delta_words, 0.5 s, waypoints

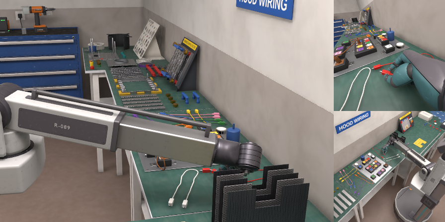R 170 647 1250, -57 73 37, 55 0 84, 0, tips 16 41 122, 15 64 122, 7 33 70, -8 29 64, -17 31 57. Base. Camera 678, 0 33 95, 100 0 0

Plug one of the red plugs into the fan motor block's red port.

R right 10 up 50 away 20 tipnear 4 cw 1 tipright 6 open 1t501515493i502485496m500500500r499500498l501500501
